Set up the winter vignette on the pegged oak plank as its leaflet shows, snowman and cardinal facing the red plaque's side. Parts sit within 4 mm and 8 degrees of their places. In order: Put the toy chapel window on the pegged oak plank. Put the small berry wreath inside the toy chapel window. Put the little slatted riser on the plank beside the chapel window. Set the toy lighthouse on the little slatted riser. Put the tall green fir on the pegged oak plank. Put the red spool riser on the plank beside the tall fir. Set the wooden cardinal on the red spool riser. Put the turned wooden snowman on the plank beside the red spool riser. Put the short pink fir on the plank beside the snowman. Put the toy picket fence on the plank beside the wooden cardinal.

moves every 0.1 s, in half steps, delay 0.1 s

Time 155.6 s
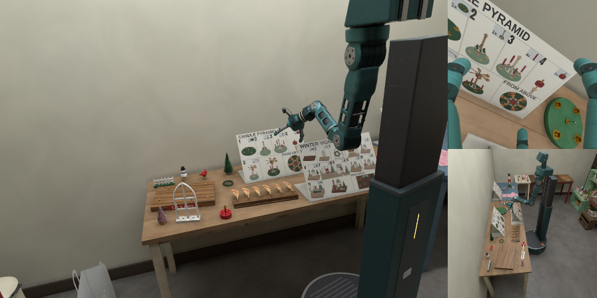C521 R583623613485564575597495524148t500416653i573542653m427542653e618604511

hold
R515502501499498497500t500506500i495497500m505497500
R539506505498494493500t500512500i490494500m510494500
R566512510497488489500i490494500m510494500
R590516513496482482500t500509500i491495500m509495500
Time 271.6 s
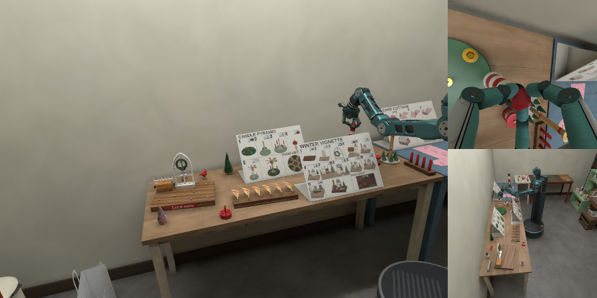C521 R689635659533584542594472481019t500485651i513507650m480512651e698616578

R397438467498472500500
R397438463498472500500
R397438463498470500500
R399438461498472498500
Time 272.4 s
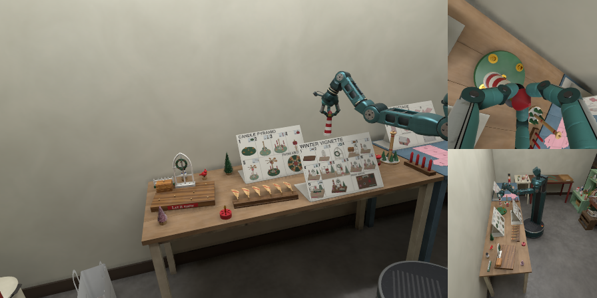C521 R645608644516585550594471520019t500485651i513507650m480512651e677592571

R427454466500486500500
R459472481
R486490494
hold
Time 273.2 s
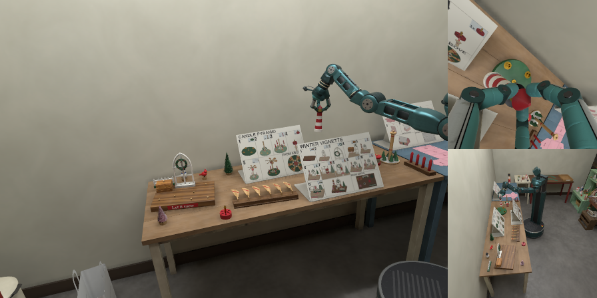C521 R632600638512585551592471528019t500485651i513507650m480512651e672582567

B514500516
Ri488492493m514494494 B524500525
Ri488492493m514494494 B534501531
R492504499i488492493m514494494 B544501539
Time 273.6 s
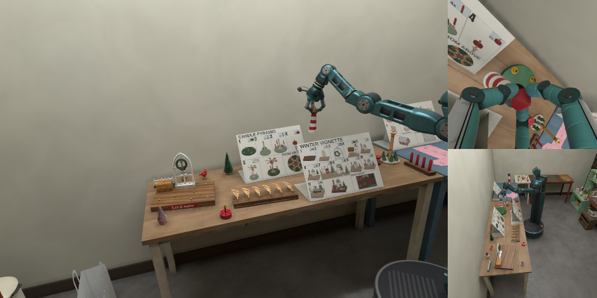C521 R615600633507585552589471535019t500485651i512507650m480512651e656582565

Ri489492493m514494494 B552501549
Ri489492493m514494494 B557502557
R494500499i488492493m514494494 B561502565
R495498495i488492493m514494494 B565503570
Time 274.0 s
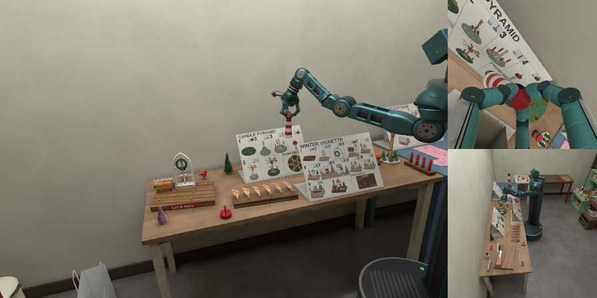C521 R570601619499585552582471550019t500485651i512507650m480512651e621582559

Ri488492493m514494494 B568503575
Ri488492493m514494494 B567503576
R499500497i488492492m514494494 B566503576
Ri488492492m514494494 B564503575
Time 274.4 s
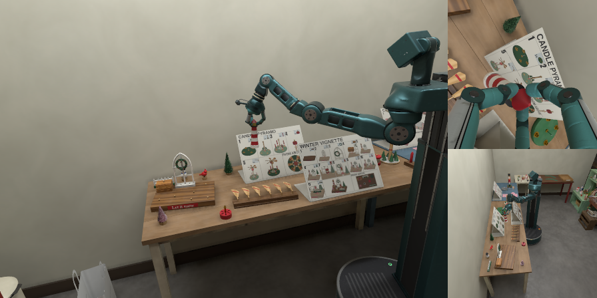C521 R518601589487585550569471567019t500485651i512507650m480512651e581582541

Ri488492492m514494494 B559503570
Ri489492493m514494494 B553502563
R504496501i489492493m514494494 B546502554
Ri489492493m514494494 B537501545
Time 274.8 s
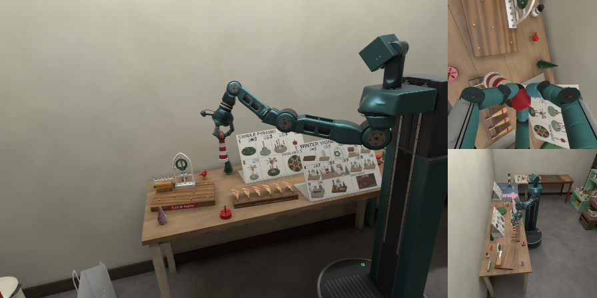C521 R478601553478585547554471579019t500485651i512507650m480512651e552582521

R506496502t501508497i489492493m514494494 B528501534
R507496504t501508497i489492493m514494494 B519500522
Ri489491493m514494494 B509500511
R506498506t501508496i489491492m514494494 B505500502
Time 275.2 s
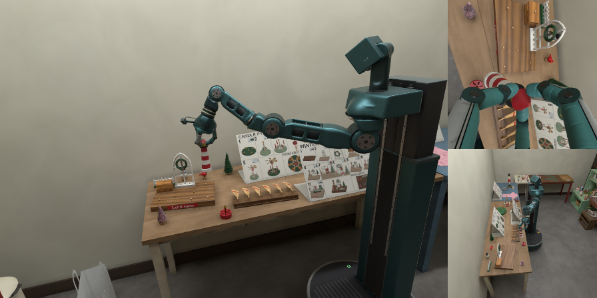C521 R464601535474585545547471583019t500485651i512507650m480512651e542582512

Rt501508496i489491492m514494494 B511500497
Rt501508496i489491492m514494494 B522500491
Rt501508496i489491492m514494494 B532499484
Rt501508496i489491492m514494494 B541499478
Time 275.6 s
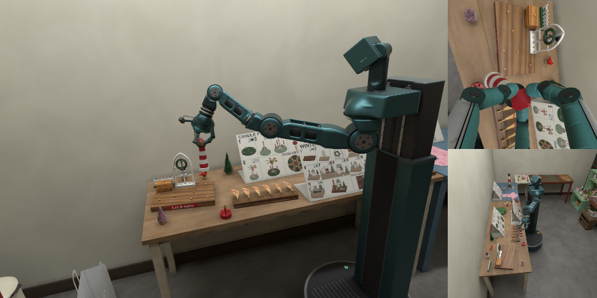C521 R460600537473585545548471583019t500485651i512507650m480512651e534583512

R494502503t501508496i488491492m514494494 B550499475
Rt501508496i488491492m514495494 B557499473
Rt501508496i488491492m514495494 B562498469
R498502499t501508496i488491492m514495494 B566498467
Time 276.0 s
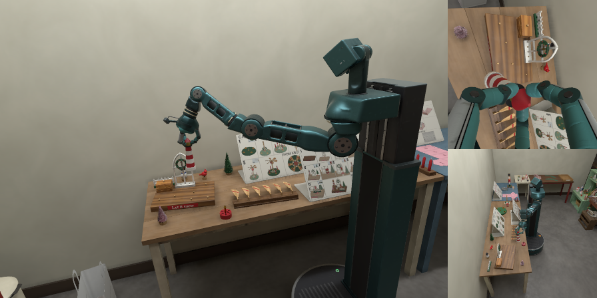C521 R441600546477585547554471579019t500485651i512507650m480512651e513582516

Rt501508496i488491492m514495494 B568498466
Rt501508496i488491492m514495494 B569497466
Rt501508496i488491492m514495494 B569497466
Rt501508496i488491492m514495494 B567498469
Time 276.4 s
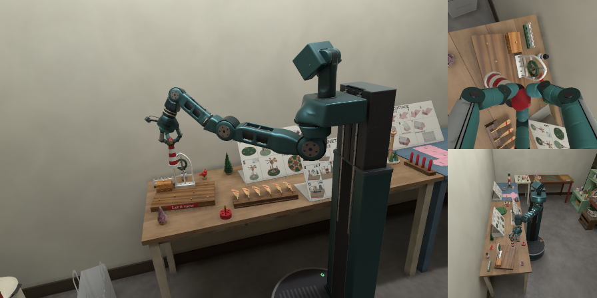C521 R419601560483585549562471573019t500485651i512507650m480512651e487582523

Rt501508496i488491492m514495494 B563498471
Rt501508496i488491492m514495494 B558498471
Rt501508496i488491492m514495494 B552498475
Rt501508496i488491492m514495494 B545499480
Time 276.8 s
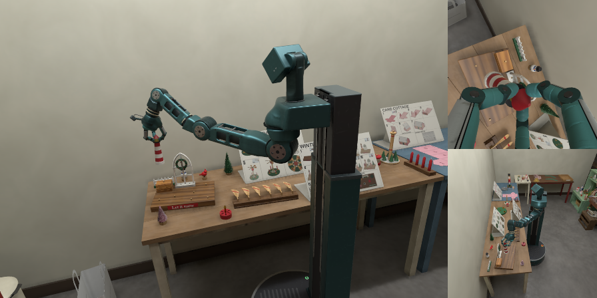C521 R399601574487585550568471567019t500485651i512507650m480512651e465582531

Rt501508496i488491492m514495494 B536499484
R504496497t501508496i488491492m514495494 B527499488
Rt501508496i488491492m514495494 B517499492
Rt501508496i488491492m514495494
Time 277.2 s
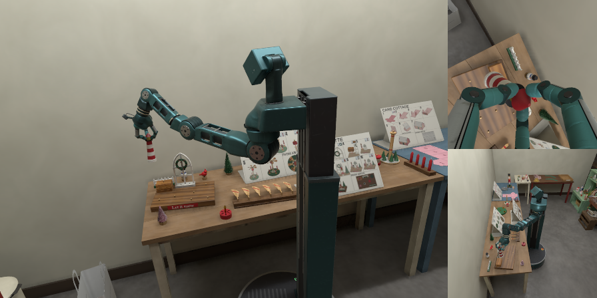C521 R389601583490585551571471564019t500485651i512507650m480512651e454582535

Rt501508496i488491492m514495494
Rt501508496i488491492m514495494
Rt501508496i488491492m514495494
Rt501508497i488491492m514495495
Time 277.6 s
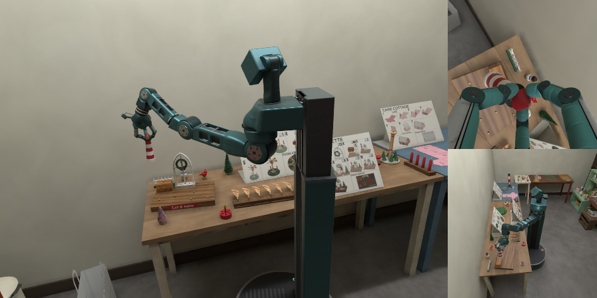C521 R389600583489585551572471564019t500485651i512507650m480512651e454582535

Rt501508497i488491492m514495495
Rt501508497i488491492m514495495
Rt501508496i488491492m514495494
R501498498t501508496i488491492m514495494
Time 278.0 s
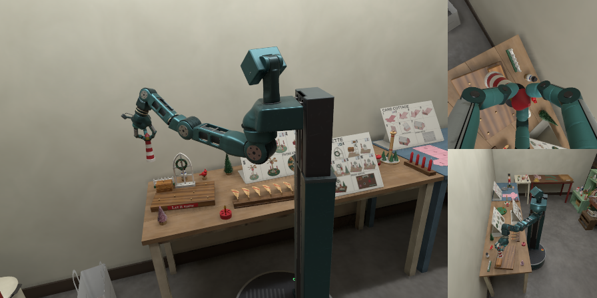C521 R389601583489585551571471564019t500485651i512507650m479512652e454582535

Rt501508496i488491492m514495494
R501504503t501508496i488490492m514495494 B500500500
R511520510t501508496i488490492m514495494
R520540519503502499500t501508496i488490492m514495494
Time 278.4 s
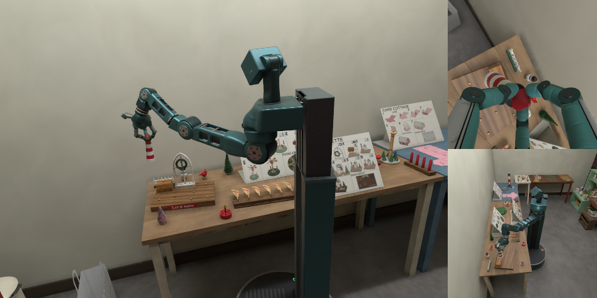C521 R389601583489585551571471564019t500485651i512507650m480512652e454585536

R530564529506506496500t501508496i488490492m514496494
R538584537507506495500t501508496i488490492m514496494
R538590537505506494500t501508496i488490491m514496494
R536586536504506496500t501508496i488490491m514496494
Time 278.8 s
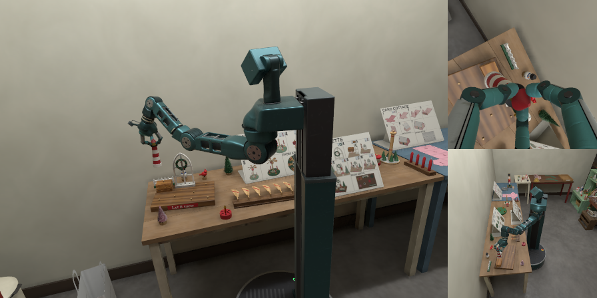C521 R396616590493583555573467560019t500485651i512507650m480512651e456605539

R528570525504506497500t501508497i488490492m514496495
R519554516t501508497i488490492m514496495
R508528506t501508496i488490492m514496494
Rt501508496i488490492m514496494
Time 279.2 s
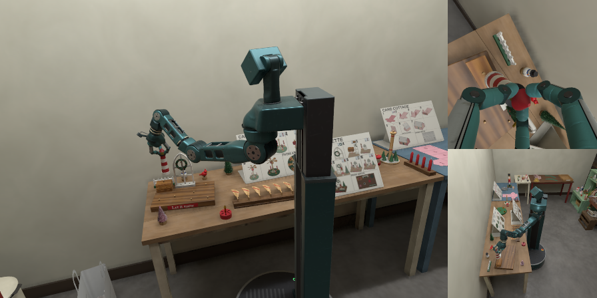C521 R401630595496583556574464557019t500485651i512507650m479512652e459615540

Rt501508496i488490492m514496494
Rt501508496i488490491m514496494
Rt501508496i488490491m514496494
Rt501508496i488490491m514496494
R493506496t501508497i488490492m514496495
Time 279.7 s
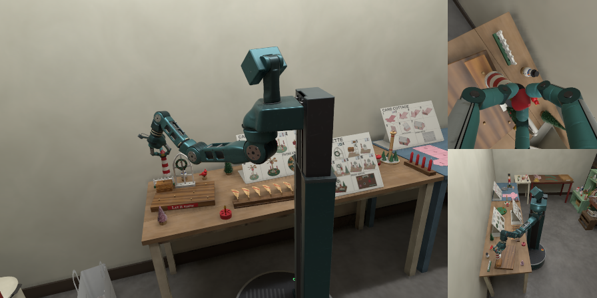C521 R401630595496583556574464557019t500485651i512507650m480512651e459615540

R479516488t501508497i488490492m514496495
R475526483t501508497i488490492m514496495
R476528486t501508496i488490492m514496494
R486520493t501508496i487490492m514496494
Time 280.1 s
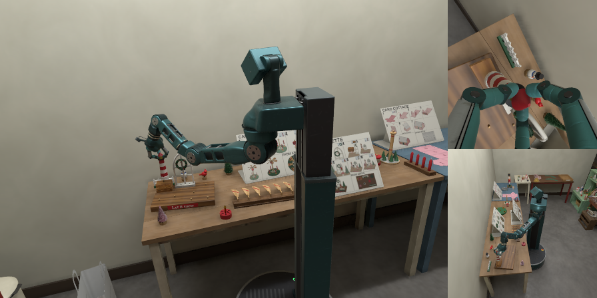C521 R397635592497583556574464557019t500485651i512507650m479512652e457616538

R495508497t501508496i487490492m514496494
Rt501508496i487490491m514496494
Rt501508496i487490491m514496494
Rt501508496i487490491m514496494
Rt501508496i487490491m514496494
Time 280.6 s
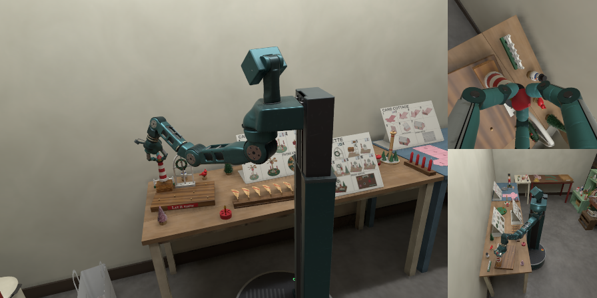C521 R396636592496582556574464557019t500485651i512507650m480512651e457617537

R501502498t501508496i487490491m514496494
R501506498t501508496i487490491m514496494
R498508499t501508496i487490491m514496494
R498510499t501508496i487490491m514496494
R500510500t501508496i487490491m514496494
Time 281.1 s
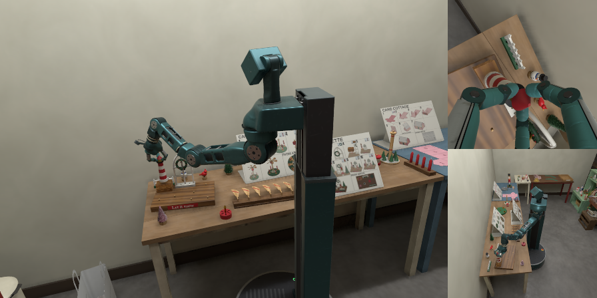C521 R396638592496583556574464557019t500485651i512507650m480512651e457618537

R500510500t501508496i487490491m514497494
R500510500t501508496i487490491m514497494
R501510498t501508496i487490491m513497494
R501506498t501508496i487490491m513497495
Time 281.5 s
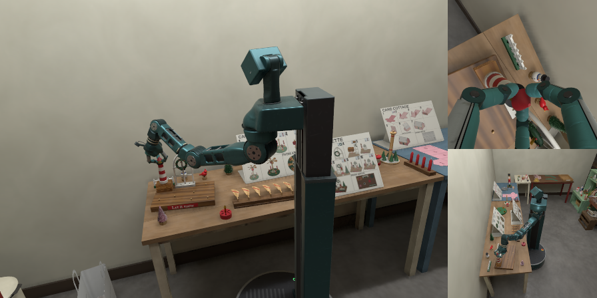C521 R396640592496582557574464557019t500485651i512507650m479512651e458620537

R502506501t501507497i488490492m513497495
Rt501507497i488490492m513497495
R502506501499500497500t501507497i488490492m513497495
Rt501507497i488490492m513497495
Rt501507496i488490491m513497495
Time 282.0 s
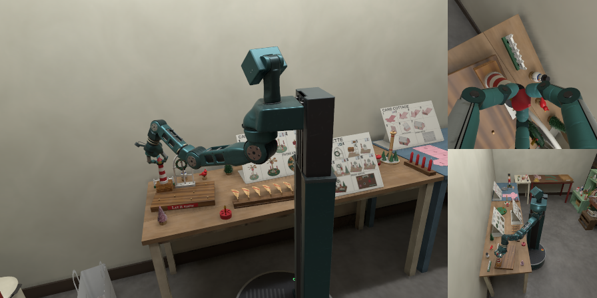C521 R396640591496582557574464557019t500485651i512507650m479512651e458619537

R500500500500500500500t501507497i488490492m513497496
Rt501507497i488490492m513497495
Rt501507497i487490491m513497495
Rt501507497i487490491m514497495
Rt501507497i488491492m512497496
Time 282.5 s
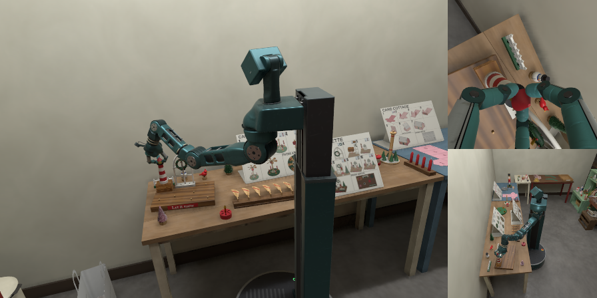C521 R396640591496582557574464557019t500485651i513507650m479512651e458620537

Rt500503499i495496497m506499498
Rt500499500i501500500m499500500
hold
Rt500498500i501501500m499501500
Rt500497500i502501500m498501500
Rt500495500i503502500m496502500
Rt500484501i511507501m490506500
Rt500477502i515508502m484509501
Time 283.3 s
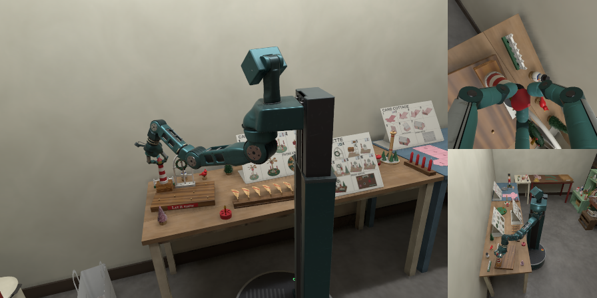C521 R396640591496582557574464557026t500482650i516509650m477514651e458620537

Rt500475502i513508502m485508501
Rt500478503m495503501
Rt500487502i504502501m502499500
Rt500503500m505497500
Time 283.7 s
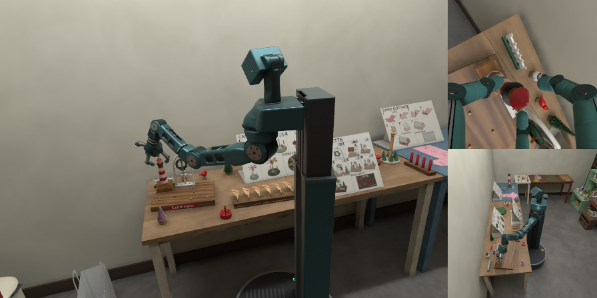C521 R396640591496582557574464557064t500456652i529517652m463521652e458620537

R500498500t500509500m505497500
hold
hold
hold
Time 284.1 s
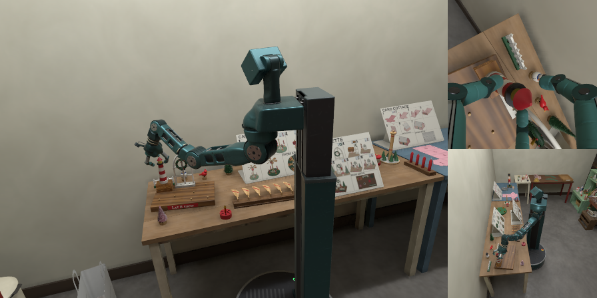C521 R396640591496582557574464557056t500463652i530518653m468518652e458619537

hold
hold
R509476491
R521452486t500497500i503502500m497501500
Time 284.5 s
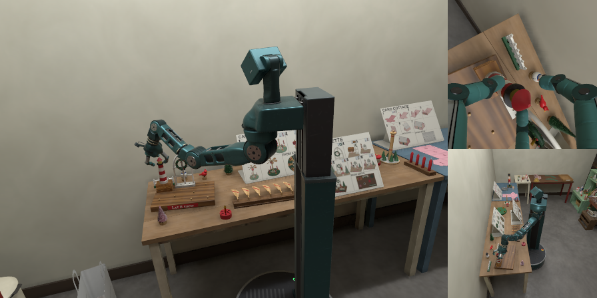C521 R396640591497582557574464557055t500464652i530518653m469518652e458619537

R544434506501504503500
R570432539502508505500i503502500
R586446565502514510500
R594464576503518513500
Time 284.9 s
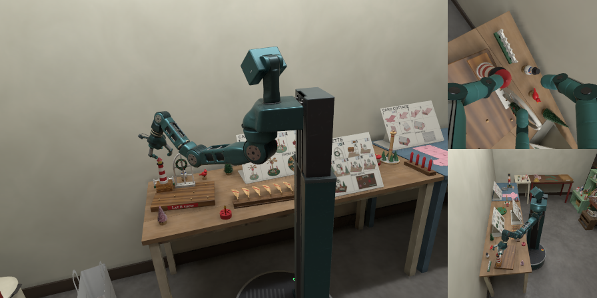C521 R407626595496582558577466554061t500461652i533519653m466519652e462618543

R599478576504522515500
R602484569505524516500
R607488564504526515500
R608492561504528515500
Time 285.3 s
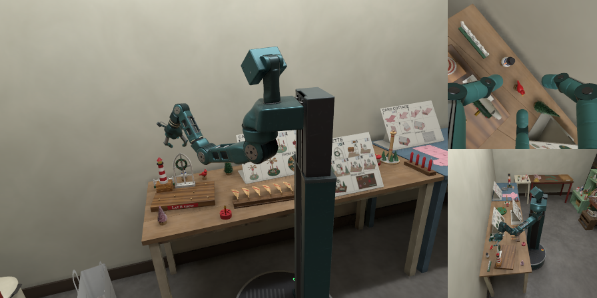C521 R428621611496579561588474540062t500461652i534520653m466519652e474624553

R611496560500532513500
R610498557496532512500
R613498556493534510500
R611504555489536508500
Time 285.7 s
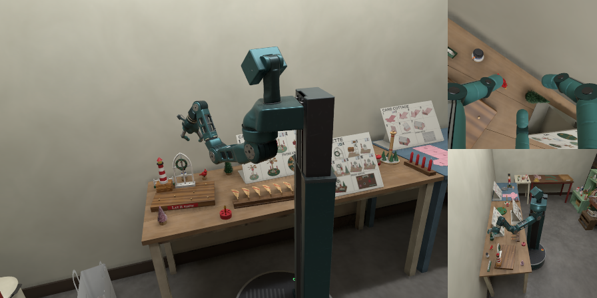C521 R452621624502580560597484518062t500461652i534520653m466520652e488626561

R609510554484536505500
R609522554481536502500
R604540552479534501500
R590562547477534502500
